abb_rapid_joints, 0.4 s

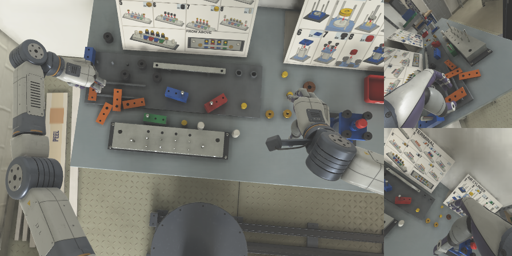R joints 93 52 -88 127 58 -83 77, 498 -162 264, 0 0 -100, 100 1 0, 96, tips 15 -12 123, 21 106 124, 4 106 125, -13 107 122, -28 104 102. L joints 56 41 -41 37 92 -93 -104, 589 420 57, 0 0 -100, 0 100 0, 34, tips 15 -23 124, 24 -71 126, 6 -72 125, -10 -40 66, -22 -39 60. Torso joints 734. Camera 325 86 1078, 16 0 -99, 9 -100 1
T_ROB_R: MoveAbsJ [92.8,52.2,-88.2,127.5,58.0,-82.9,76.7], vmax, fine, tool0;
T_ROB_R: g_MoveTo 96.0;
T_ROB_R: Set_thumb [15.0,-12.1,123.1];
T_ROB_R: Set_index [21.1,105.7,124.2];
T_ROB_R: Set_middle [4.0,106.4,125.3];
T_ROB_R: Set_ring [-12.5,106.8,121.6];
T_ROB_R: Set_little [-28.1,104.4,102.2];
T_ROB_L: MoveAbsJ [56.0,40.8,-41.3,36.7,91.6,-92.8,-104.0], vmax, fine, tool0;
T_ROB_L: g_MoveTo 34.0;
T_ROB_L: Set_thumb [15.1,-22.7,124.3];
T_ROB_L: Set_index [23.6,-71.5,125.5];
T_ROB_L: Set_middle [6.0,-71.8,125.2];
T_ROB_L: Set_ring [-9.7,-40.3,66.2];
T_ROB_L: Set_little [-21.6,-39.0,59.9];
Set_torso [734.3];

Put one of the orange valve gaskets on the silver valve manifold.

T_ROB_R: Set_thumb [14.9,-12.0,123.1];
T_ROB_R: Set_index [21.1,105.6,124.3];
T_ROB_R: Set_middle [3.9,106.3,125.3];
T_ROB_R: Set_ring [-12.6,106.7,121.6];
T_ROB_R: Set_little [-28.1,104.3,102.2];
T_ROB_L: MoveAbsJ [55.8,40.3,-41.4,35.7,91.3,-92.2,-104.9], vmax, fine, tool0;
T_ROB_L: g_MoveTo 33.8;
T_ROB_L: Set_thumb [15.2,-22.8,124.3];
T_ROB_L: Set_middle [6.0,-71.9,125.2];
T_ROB_L: Set_ring [-9.8,-40.3,66.0];
T_ROB_L: Set_little [-21.4,-38.9,60.1];
